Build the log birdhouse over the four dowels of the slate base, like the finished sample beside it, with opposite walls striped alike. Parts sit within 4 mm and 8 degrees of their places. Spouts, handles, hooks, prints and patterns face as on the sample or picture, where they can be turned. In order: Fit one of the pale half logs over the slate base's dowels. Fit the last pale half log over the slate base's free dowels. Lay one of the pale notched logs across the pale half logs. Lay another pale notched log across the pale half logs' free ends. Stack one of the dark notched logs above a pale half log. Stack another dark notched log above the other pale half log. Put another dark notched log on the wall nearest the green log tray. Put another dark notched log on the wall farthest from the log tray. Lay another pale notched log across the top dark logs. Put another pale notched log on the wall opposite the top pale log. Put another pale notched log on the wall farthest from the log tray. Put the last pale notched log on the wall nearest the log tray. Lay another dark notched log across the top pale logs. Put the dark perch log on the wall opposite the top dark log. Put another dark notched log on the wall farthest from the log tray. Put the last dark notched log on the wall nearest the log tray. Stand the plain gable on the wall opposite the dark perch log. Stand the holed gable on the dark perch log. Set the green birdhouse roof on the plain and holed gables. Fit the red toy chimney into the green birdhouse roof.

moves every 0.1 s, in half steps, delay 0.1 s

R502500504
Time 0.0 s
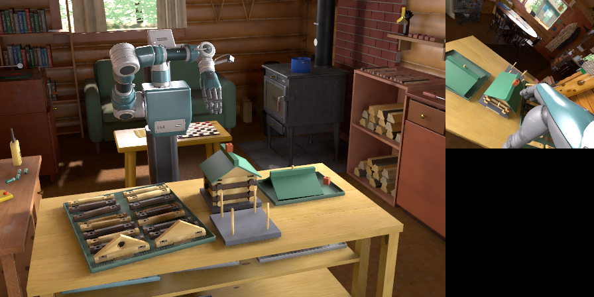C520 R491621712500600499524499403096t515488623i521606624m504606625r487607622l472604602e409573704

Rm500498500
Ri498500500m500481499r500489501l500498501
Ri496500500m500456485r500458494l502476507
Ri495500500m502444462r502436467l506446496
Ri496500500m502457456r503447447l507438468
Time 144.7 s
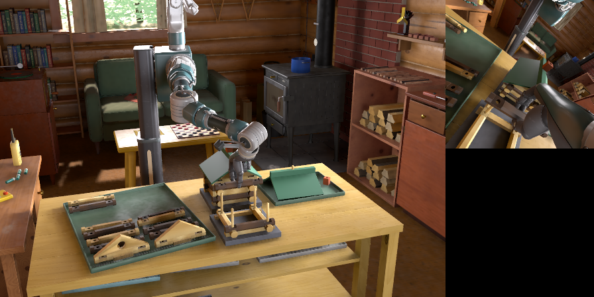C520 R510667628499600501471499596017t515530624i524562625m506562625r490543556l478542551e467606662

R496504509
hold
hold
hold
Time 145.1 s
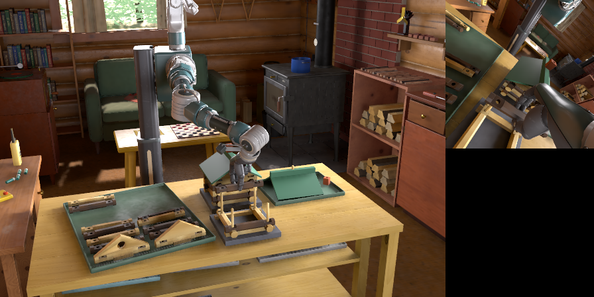C520 R511668628499600501470499595017t515530624i524562625m506562625r490543556l478542551e467605662

R492500509
R492502509500502500500
R490502508500504500500
hold
R492502509500502500500
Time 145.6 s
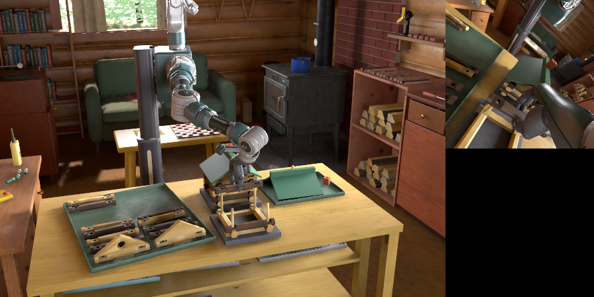C520 R510669628499600501472499596017t515530624i524562625m506562625r490543556l478542551e467606662

R493506510
R493510510
R495510511
hold
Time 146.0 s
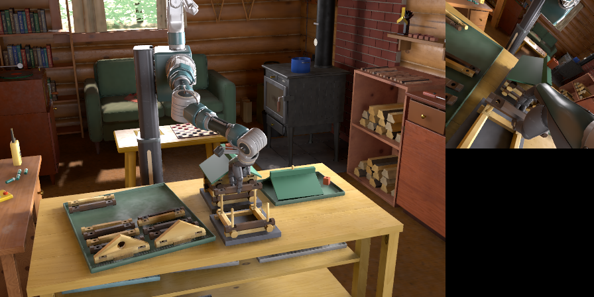C520 R510671628499600501472499596017t515530624i524562625m506562625r490543556l478542551e467607663

hold
hold
hold
R495502508
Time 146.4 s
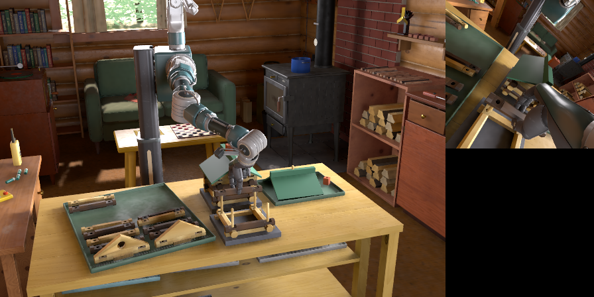C520 R510671628499600501472499596017t515530624i524562625m506562625r490543556l478542551e467607663

R495504508
R496504509500502500500
R495500511
hold
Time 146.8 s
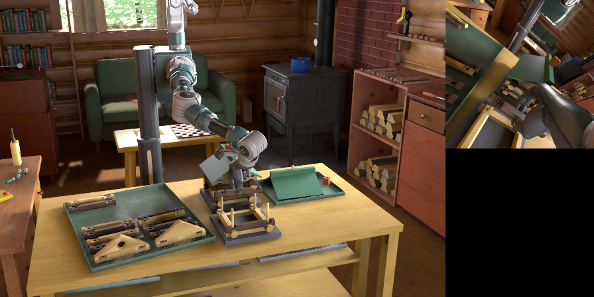C520 R510672627499600501473499596017t515530624i524562626m506562625r490543556l478542551e468607663

hold
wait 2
R493498510
R491496511
hold
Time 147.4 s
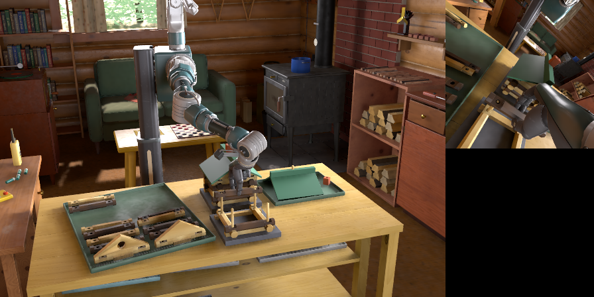C520 R510672628499600501473499596017t515530624i523562626m506562625r490543556l478542551e468607663

hold
hold
R493518510
R491540511
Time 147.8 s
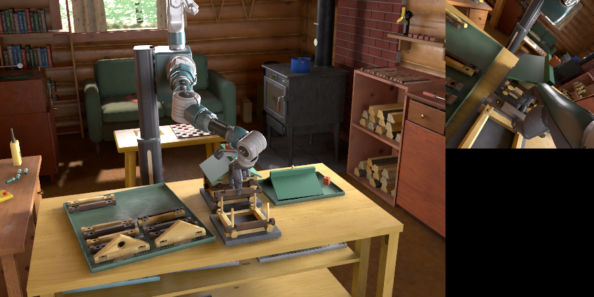C520 R510672628499600501473499596017t515530624i523562625m506562625r490543556l478542551e467607663

R491560511
R492566509
R492556509
R492540512
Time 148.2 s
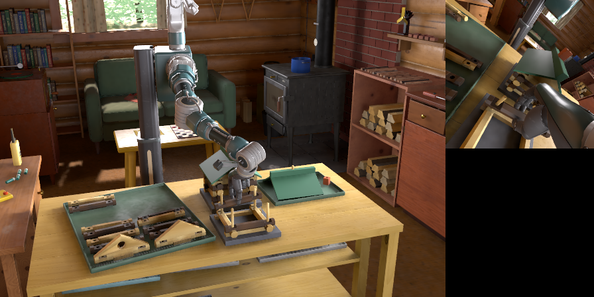C520 R509683628500600502473498596017t513530624i523562625m506562625r490543556l478542551e470614664

R492526512
R493514510
R493506510
hold
